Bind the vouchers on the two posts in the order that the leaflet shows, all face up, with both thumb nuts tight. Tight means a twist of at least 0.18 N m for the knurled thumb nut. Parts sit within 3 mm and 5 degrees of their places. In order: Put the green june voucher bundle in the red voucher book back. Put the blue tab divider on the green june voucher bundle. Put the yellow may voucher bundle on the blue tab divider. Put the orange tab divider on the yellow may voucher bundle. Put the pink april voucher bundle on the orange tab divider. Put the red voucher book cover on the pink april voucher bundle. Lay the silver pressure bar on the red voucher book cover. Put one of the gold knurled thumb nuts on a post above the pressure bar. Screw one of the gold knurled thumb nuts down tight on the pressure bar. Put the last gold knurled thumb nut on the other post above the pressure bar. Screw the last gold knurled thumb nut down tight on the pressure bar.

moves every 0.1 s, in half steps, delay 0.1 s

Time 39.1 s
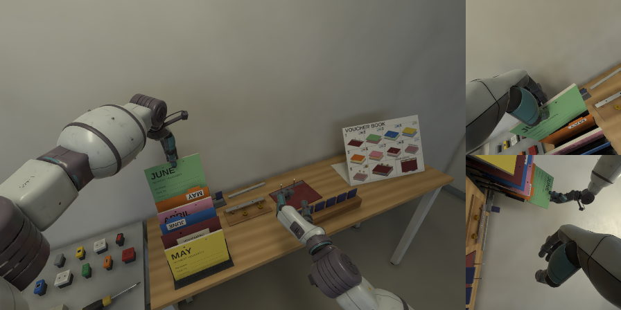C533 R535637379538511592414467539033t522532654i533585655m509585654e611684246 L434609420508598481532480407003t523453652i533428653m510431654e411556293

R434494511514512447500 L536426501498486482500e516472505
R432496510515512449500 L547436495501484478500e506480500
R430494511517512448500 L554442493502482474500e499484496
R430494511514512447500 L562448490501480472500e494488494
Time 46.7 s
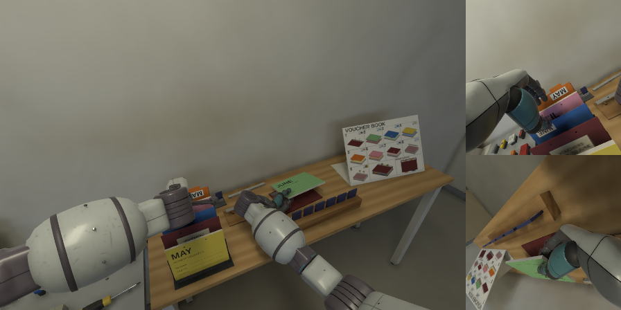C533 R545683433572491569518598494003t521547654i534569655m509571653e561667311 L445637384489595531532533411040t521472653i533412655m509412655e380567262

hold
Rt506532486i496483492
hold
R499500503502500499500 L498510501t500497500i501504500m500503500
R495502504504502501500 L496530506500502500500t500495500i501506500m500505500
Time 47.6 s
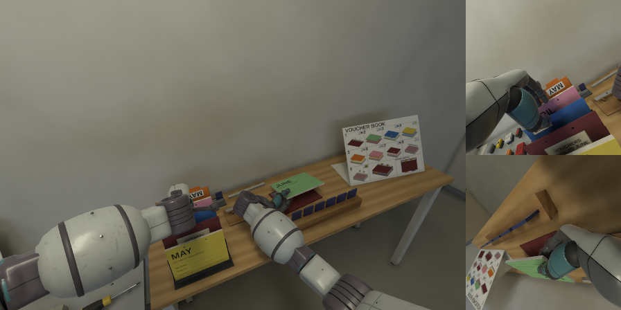C533 R543684434572490568517598496003t521547654i533569654m509571653e559666311 L445646385489595530531532411027t522467653i534419655m509418655e381573263

R498500501 L498532507t500496500i500506500m500505500
R499502496 L498532507t500496500i500506500m500505500
R501502496 L499528504495500497500t500496500i500506500m500505500
R503502497 L500520500484500495500t500496500i500507500m500505500e506488513
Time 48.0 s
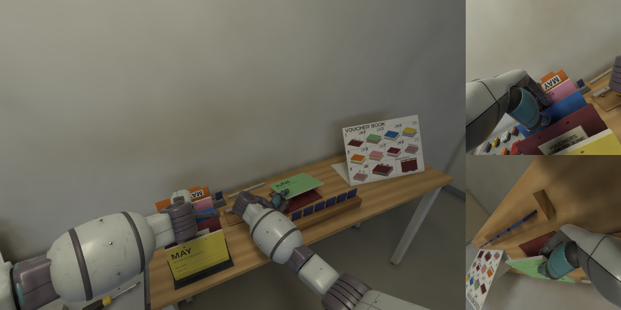C533 R543685434572491569517598496003t521547654i533569654m509571653e559666311 L444654386489595530531531410016t522462653i534426655m509425655e382577264

R504500501 L501512497476500491500t500496500i500501499m500505500e509472516
R505502503 L499508498472500490500t499496500m500505500
R501498504 L500504500472500490500t499496500m500505500
R499502503 L500504500472500490500t500495500m500505500
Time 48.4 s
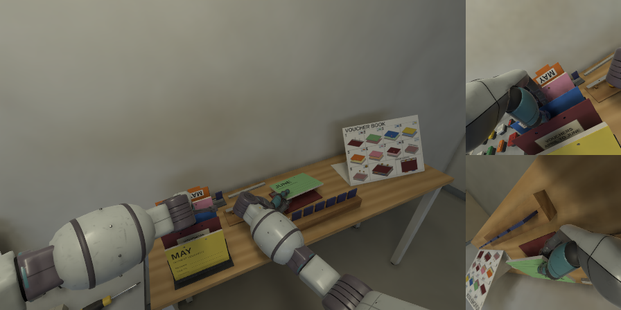C533 R544685434572490569517598496003t521547654i533569654m509571653e559666311 L444656385495599515533516407007t522458653i534430654m509430655e383573267

R496502501 L500502500479500492500t500495500
R497502499 L498500501488500496500t500499500i500499501m500501500
R499504498 Lt501491497i499504499m499504498
Lt502480492i498509497m499509495
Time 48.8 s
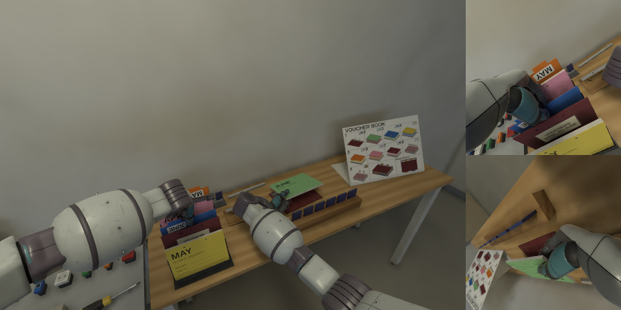C533 R544686434572491569517598496003t521547654i533569654m509571653e559666311 L445656384500600500533500406003t521454654i534428655m509435655e386570270

Lt504471487i497514494m498514492
Rt507532486i497483493m499489496 Lt503474489i498510496
Lt503474489m498515492
R500500500t504518494i498490497m499494498 L498502501
R500502500t500502500i499499500m500499500 L497500503
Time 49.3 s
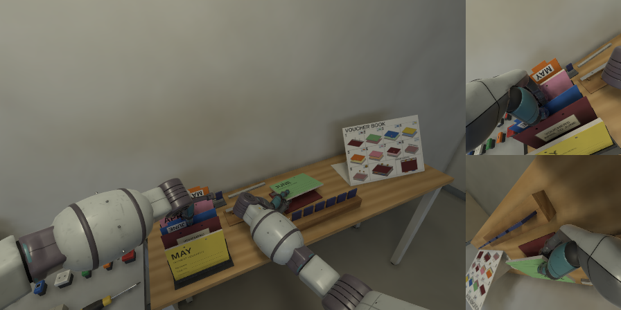C533 R544686434572491569517598496003t521547654i534570654m509571654e559666311 L445656384500600500533500405000t521451652i533433653m509435654e386570270

R498504501497500505500t500499500i499500500m500500499 L499496503
R497506499488500521500i500501500m500501500 L499492504497500499500e503488503
R497506497481502532500t500500499 L497484505496500499500e504482505
R497506497480502536500i500500499m500502500 L498476507495500497500e504482505
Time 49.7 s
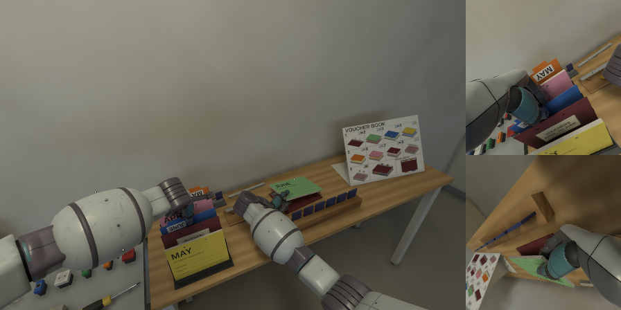C533 R543687434573502569507599490008t522544654i533573655m509572653e558666311 L445655385500600499533499405000t521451652i533433653m509435654e386568270

R499510498478502537500t499496500i500503499m500505500 L499470509493500498500e506482506
R499508498478502537500t499490499i500508499m500509500 L496454514492498496500e509474508
R499506498480502536500t500488499i500512499m500511501 L493436517491498497500e511464509
R501510497478502535500t500492500i500511499 L494428519486500496500e515462514
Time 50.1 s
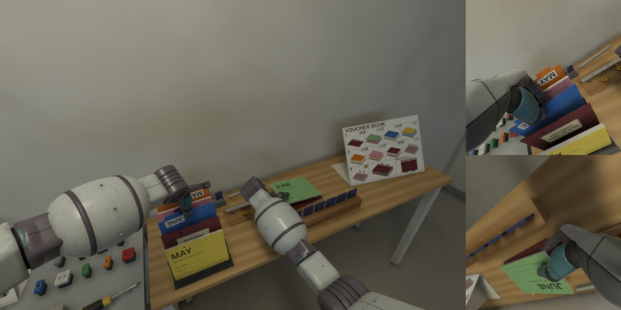C533 R543691433569533565480594474020t521539654i534579655m509579653e555665311 L444647387502600494533493406000t522451652i533433653m509435654e388562272

R499510496479502532500i500508499 L493416523484500495500e519460519
R491508490485502524500i500500501m500500501 L492404528483500493500e524458522
R482508483490502516500i500496501m500498500 L496416525486502496500e524464522
R475502477494500508500m500498500 L501442515e517472513
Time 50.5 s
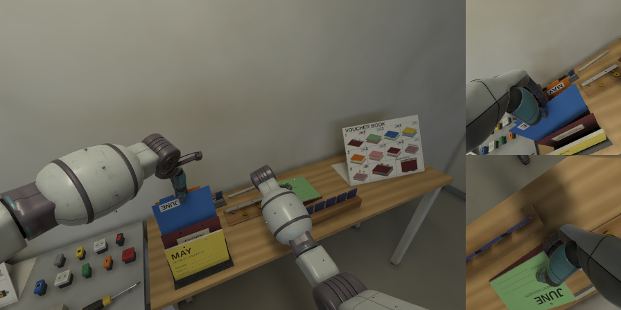C533 R542694431561553559462585463033t521533654i534588654m509585654e553664313 L443631391506598483533482407000t522451652i533433653m509436654e391556275

R475492477497500503500 L508468506501504504500
R484460484 L509474503504504507500
R503446503 L509474503504504507500
R536464532e508478531 L510476505504504507500
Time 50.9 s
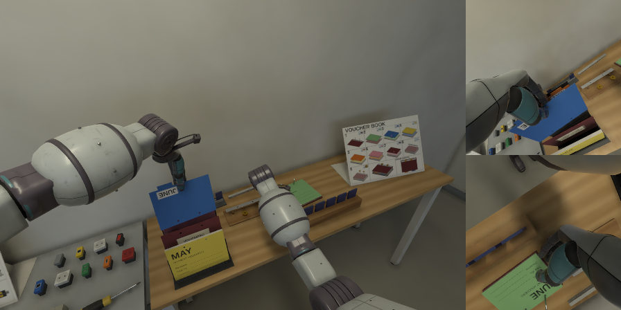C533 R537689427559557557458582461030t521533654i534583655m509583655e550664312 L444620394503598483530483406000t522451652i533433653m509436654e394550277

R552492548e516478535 L511476507504504507500
R540520539 L511476507504504505500
R521538520 L512478504504504505500
R509542508 L509474503504504505500
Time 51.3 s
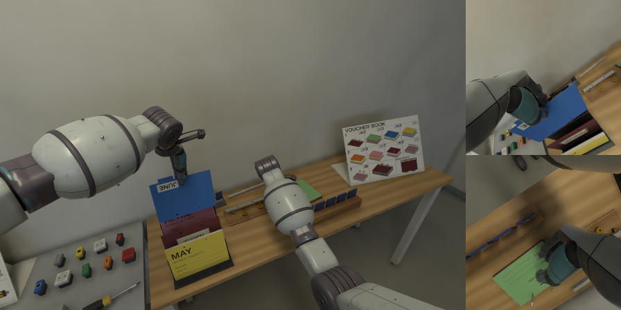C533 R546689435559557556458582461030t521533654i534583655m509583654e553661317 L446616395498599486528487405000t522451652i533433653m509436654e395547277

R496520499503496497500 L509474503504504507500t502475489i498510496m498515491
R485480494507492489500m500504501 L513480502506506506500
R476448491511486477500m500506502 L518486504507506508500
R472430486518478467500m500502501 L515482506507506508500e509478501
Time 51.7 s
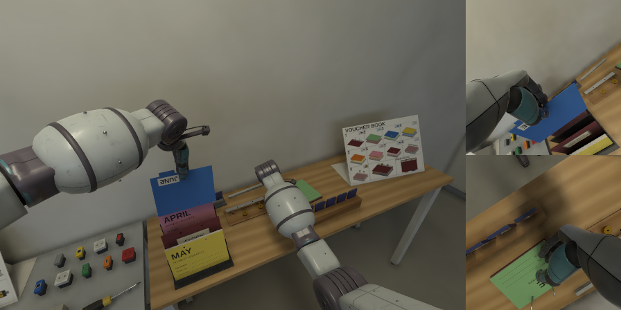C533 R544689435560552561465586462030t521533654i534583655m509582654e555662315 L448611396492599490525492403000t522451652i532433653m511436654e396544278

R472434478522472459500 L515482501505506509500
R477442474525470456500m500499500e537530467 L517482501507506508500
R479448473528470457500 L519484500507506508500
R479452475528470457500 L518484503505506509500
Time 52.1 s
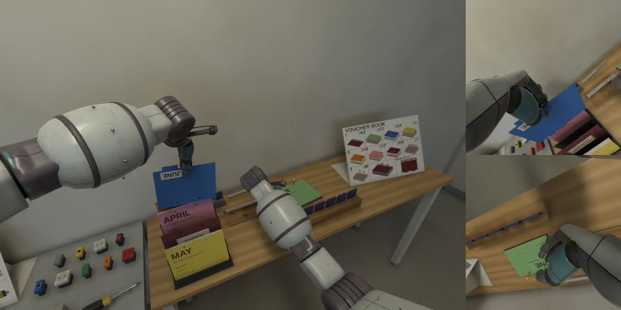C533 R539675432557526578494596472030t521533654i534583655m509583655e560666311 L451607397486599495521498402000t522451652i532433653m511436654e398541278

R482454478529470459500 L516482505505506509500
R484458478529470459500 L516484505507506508500
R484458478529468459500 L516484503508506510500
R484458478529468461500 L517486501508506510500
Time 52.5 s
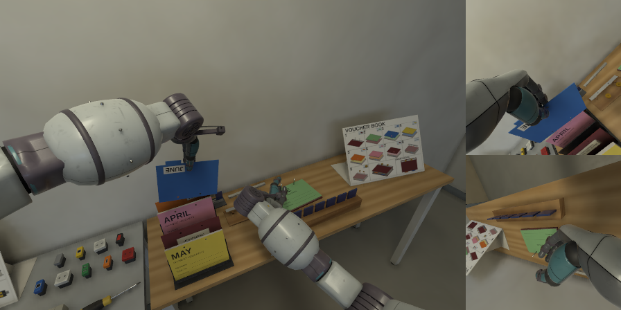C533 R533662427538489592531595498030t521533654i534583655m509583655e578671305 L455603398479598501516504401000t522451652i532433653m511436654e400538279

R486458477529468461500 L517488501507506508500
R488460477529466459500 L515490501507508508500
R487460479529466461500 L516490503505508509500
R487460481529464461500 L518490503505506509500
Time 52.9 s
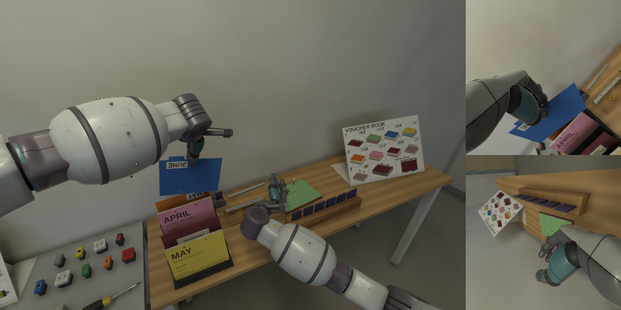C533 R529651422508463593554580527030t521533654i534583655m509583655e598669305 L458601398472596507510510401000t522451652i532433653m511436654e401536280

R487458481529464461500 L518488503507506508500
R487458481527464461500 L517488501507506508500e509484501
R485458480527464460500 L517490501507506508500
R485456482527464460500 L515490501507506508500
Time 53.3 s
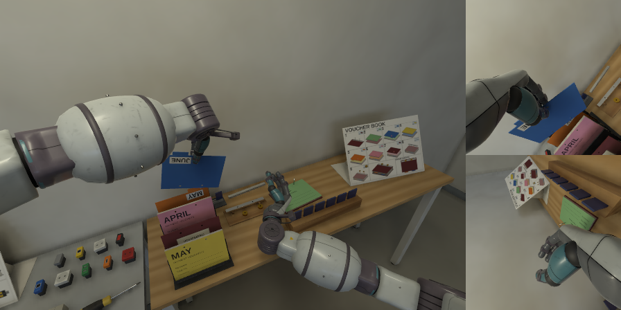C533 R524641417472448581562554557030t521533654i534583655m509583655e618660307 L462598399467593513505516401000t522451652i532433653m511436654e403533280

R485456482525464460500 L513492502505506509500
R484454482525462460500 L513496502504506507500
R482454483525462460500 L513498502504504507500
R482454483524464458500 L513502500504504507500t500475489i499509496m496515491
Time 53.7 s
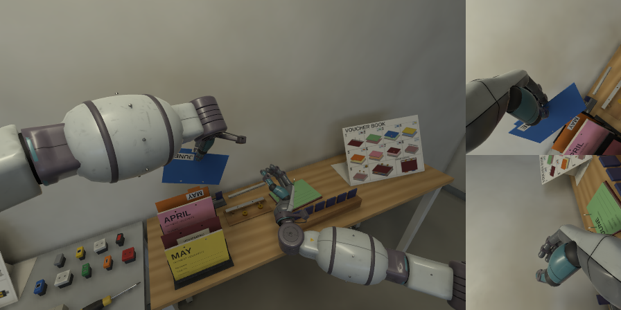C533 R519632412438448558555524580030t521533654i534583655m509583655e635646311 L464597400462591518500520402000t522451652i532433653m511436654e405532281

R479452482524464458500 L513500500506504506500
R475450481524464458500 L511500501506504504500
R470450480523464456500 L511500501504506505500m503513493
R465450482523466456500 L511502501504506507500
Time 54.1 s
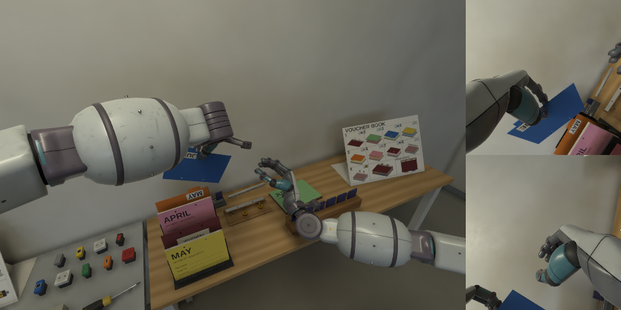C533 R512622407412463531535494593030t521533654i534583655m509583655e647629316 L467597400459588523496524403000t521451652i533432653m503437653e406532282

R458456482520470460500 L511502501504504507500
R453466484517476467500 L511502501504504507500
R460478488511484477500 L509500501e507492502
R479490494 L504500501503502501500
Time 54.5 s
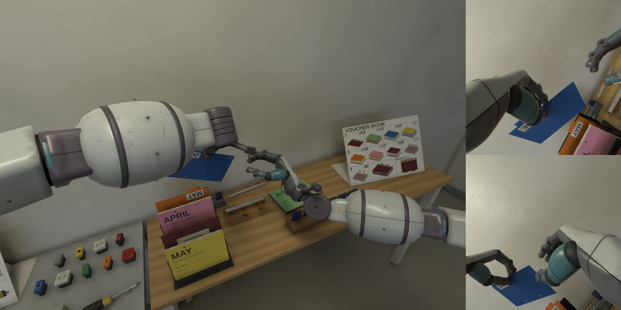C533 R503615402402483510514475596030t521533654i534583655m509583655e650621320 L469597400455585527491526404000t523451652i533432653m510436654e407532283

R496496499501496497500 Lt498476490i498510496m497514492
R500500500
hold
R494496506499494498500t500505500i500496500m500496500
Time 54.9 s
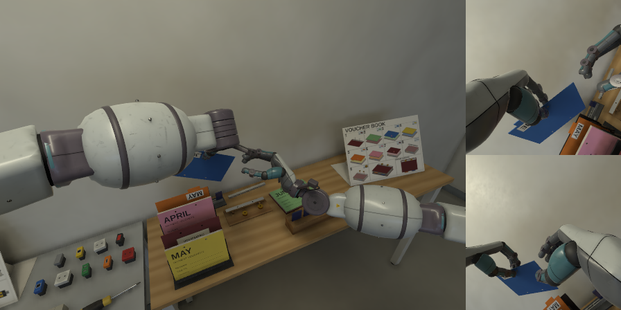C533 R501614402401487506509473596030t521533654i534583655m509583655e649620321 L470597400455585528491527404000t521451652i533432653m503437653e407531283

R478494518501484496500t500507500i500494500m500494500
R467490528500476494500m500494500e477474539
R464492531499474492500t500507500i500494500m500494500
R465492522499482492500t500506500i500494500m500494500
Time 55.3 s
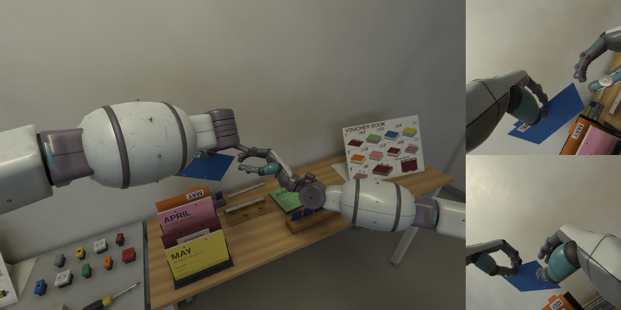C533 R495613405401490493496472596018t521539654i534577655m509577655e645615328 L470597400455585528491527404000t521451652i533432653m503437653e407532283

R464496506t500506500i500494500m500494500
R469498496t500506499i500494499m500494499 Lt499475490i498511496
R475498496t500506499i500494499m500494499
R480496498t500506500i500495500m500494500
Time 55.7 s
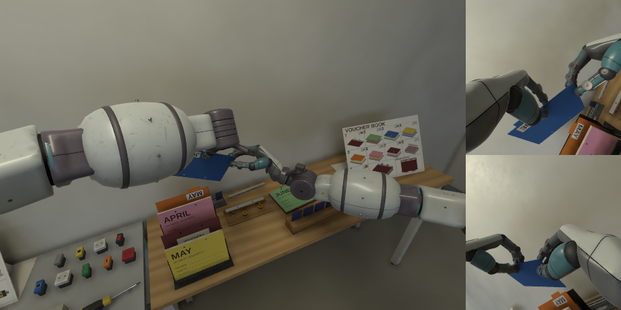C533 R488612406401493487489473596003t521546653i534570654m509569655e640617331 L470597400455585528490527404000t521451652i533433653m503437653e407532283

R485498501t500504500i500496500
R489500499t501504499i499499500m500498499
R491500499t502516493i498495497m499494495
Rt504526488i497490495m498489493 Lt499475489i498511495m504514492
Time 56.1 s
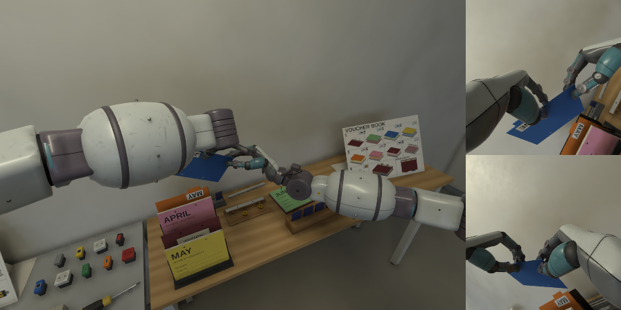C533 R486612406401493487490473596000t521548654i533567655m509567655e638619332 L469597400455585528491527404000t520451653i533433653m503437653e407531283

Rt504529487i498487494m498487493
R497498499i498487495
Rt505527488 Lt497475489m500512493
Lt498480492i498509496m499510495
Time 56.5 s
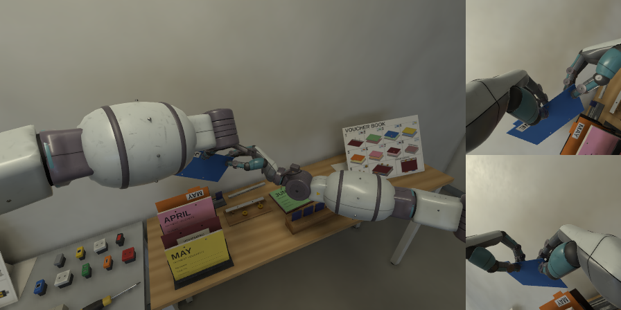C533 R485612406401493488490473596000t521550652i534567654m508566654e638619331 L469597400455585528491527404000t521451652i533433653m508437653e407531283

R496500499 L503504501t499492497i499504498m500504498
R494504500 L501506502t500501500i500499500m501500500
R492506503 L499510503m500499500
R492506503 L497510503i500499500
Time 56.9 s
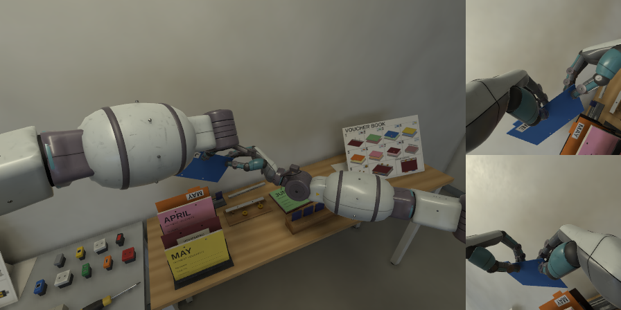C533 R485613406401493488490473596000t521550652i534567654m508566654e638619332 L469598401455585528491527404000t520453653i533432653m508436654e407532283

R494506502 L497508503t501500500i500499500m500499500
R494508502 L497506503t501501500i500497500m500497500
R494508502 L502498499t501506500i500492501m500491500
R494510502 L505490496t501511500i500489501m500486500
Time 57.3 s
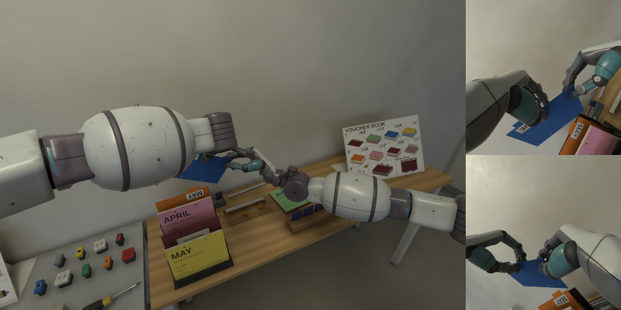C533 R483615407401493487490473596000t521550652i534567654m508566654e636620332 L468599401455585528490527404005t521456653i533428654m508432654e407533283

R495512504 L512476492t501514500i500487501m501485501
R496512506499500503500 L515472489t500512500i500487500m501486500e509476497
R517496513497506509500 L508486480499498498500t500511500i500488500m501488500
R542476520496516518500 L499506473500496494500t500508500i500491500m500491500
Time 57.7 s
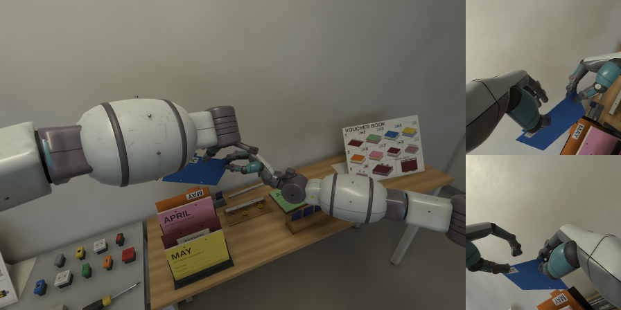C533 R484615408401490489492474596000t521550652i534567654m508567654e635621332 L471595398455585528491527404037t521470653i533412654m509414654e407529282

R560464516493526530500 L492520469501496491500i500496500
R564454510492532539500 L490518470501496491500
R561462507489538544500e494562458 L488524470501496491500
R552472504485540545500t504526489i497487494m499484492 L486532471501494491500i500502500
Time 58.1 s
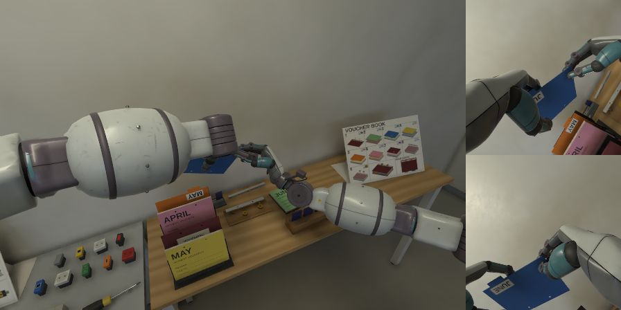C533 R497606412407466512519481596000t519550652i534567654m508570655e637633323 L469599392460587528496529404048t521475653i534404655m509409654e401533279

R543486503483542544500 L484542472499494490500i500505500
R537490504482542546500 L480544473501494489500i500507500e473524484
R531494504480544547500t511528489i496482493m500481489 L480548471501492489500i500510499e473526484
R528498503479546545500 L479548469501492489500i499512499e473530484
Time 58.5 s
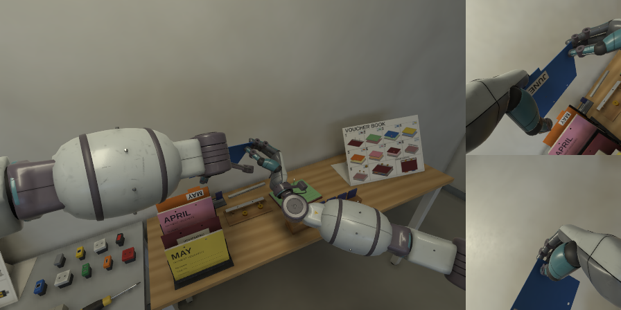C533 R507603413427445541547503588001t515549652i534569655m508572658e629646316 L466607386466590527504530405049t521476653i534404655m509409654e396539275

R522504501477546545500t510530488i496484494m499479488 L482548470503494489500i499510499e470534480
R516510499477542545500t505522490m498485492 L481544475503494489500i500501500e473534482
R514514497477540545500m497485492 L480544477503494489500i500497500e473534482
R512518498477540545500 L482546477503494489500
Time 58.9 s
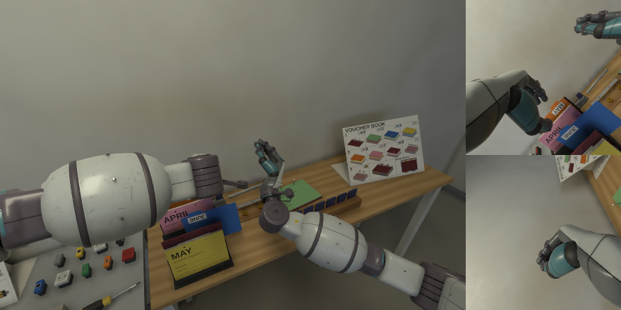C533 R513604415458437565564530571000t519557650i532563653m511567655e613658313 L463616381472592527510531405045t521476653i533412654m509409654e391544272

R513520500479538545500 L482544477503492489500
R511518501479538545500 L482542477503492491500
R510526499479538545500t506519491i498492496m499486492 L482546477503494491500e479534480
R508530499479536545500t506512495i500495498m500490495 L482546477503494489500e480532479
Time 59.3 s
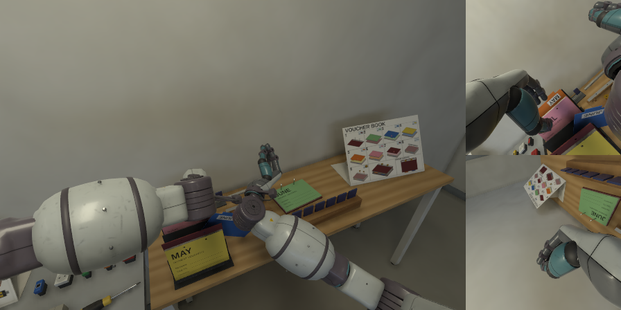C533 R518610415504444582564565541000t518557650i532563653m508567655e580670308 L459627375479594528518532407046t521476653i533409654m509409654e384554267

R507536502479536545500t505505498i501499500m500494497e390494505 L482544478503492489500e480534479
R507542502478536547500t504498500i502503501m501497499e410482519 L485544480503492491500e484536482
R509550503480536547500t503494501i501504501m500499499e412482514 L485540482502494493500
R510558505479534545500t503495501i501504501m500499500 L487540481502496493500
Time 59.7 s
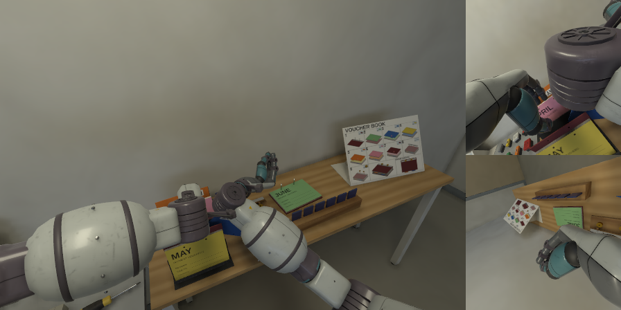C533 R522620416541464584546588515000t520554651i534565654m508567655e560668309 L455636370485594529526532409046t521476653i533409654m509409654e381562263

R508578504479534545500 L485536482502496493500
R507594502481532544500t501503499i499499500m500498499 L486534484502494493500
R505604503486526534500t502515495i498493498m499493496 L491530486
R505604503491518524500t503525490i497487495m499488493 L494526489501498497500e495514491
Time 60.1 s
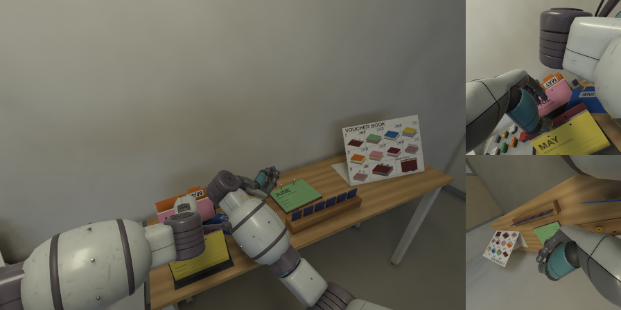C533 R525641416566491574519598496000t522554651i534566654m508565654e544667305 L453644367488595530530532410046t521476653i533409654m509409654e378568259

R505600503494510515500t503522491 L495522491e496510493
R504590501495506510500t501513495i498492497m500494497 L494520489501498497500e496512493
R502560499t500504498i498496498m501499499 L497516491
Rt499497500i499500500m501502501 L497502499500500500500
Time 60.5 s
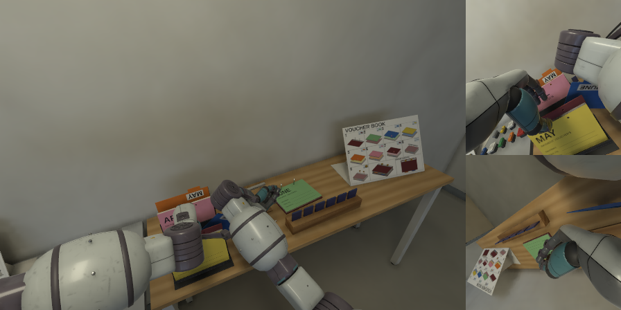C533 R526660416571498570511599492000t523557650i535566654m508562652e543669301 L452648365489595530532532411046t521476653i533409654m509409654e377571257

R500500500t499494501i500501500m500504502
hold
Rt499496501i500501500 L502502499
Rt499501500i499499500m500499500
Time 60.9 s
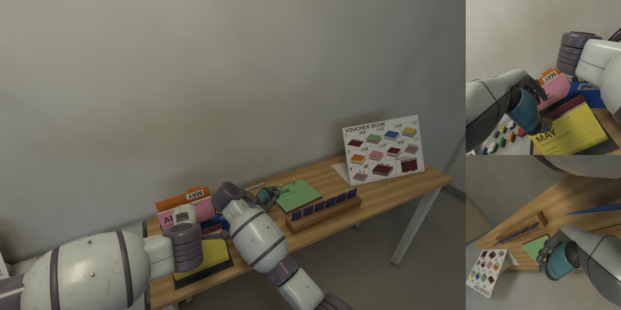C533 R526660416571499571511599491000t522551651i535567654m508566654e543669301 L452648365489595530532532411046t521476653i533409654m509409654e377570257

Rt501513495i498493497m500493496
R499498503t499494502i500499501m501499501
Rt499496502i500499501
R500500500
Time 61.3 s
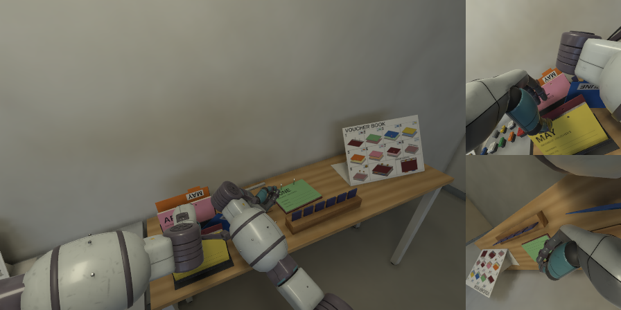C533 R526659417571499571511599491000t521550652i534566655m508565655e543669301 L452648365489595530532532411046t521476653i533409654m509409654e377570257

hold
Rt500502501i500499500
R500496500t500496500i500505499m500505499 L501494502t500499500
R503488501t500493500i500510500m500509499 L504484505t500495500i500501500m500502500
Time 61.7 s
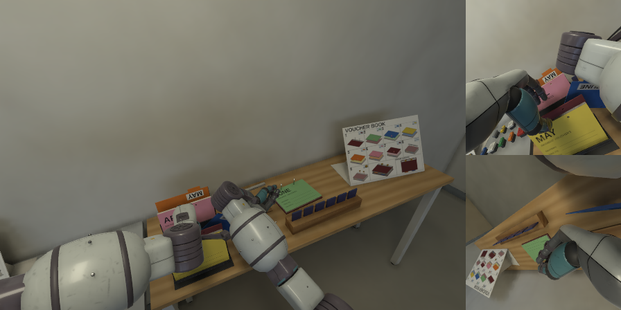C533 R526659417571499571511599491000t521549653i534566655m509566655e543669301 L452648365489595530532532411046t521476653i533409654m509409654e377570258

R507476502t500490500i500511500m500511499 L508474506501502502500t500499500i500499500m501500500
R510464505t500489500i500511500m500512500 L508472506i500500501
R522456503501498497500t500489501i500510500m500511501 L513474506498504501500m500499500
R544456500502492487500t500491500i500508500m500509500 L520474510497504503500i500501500e512474517
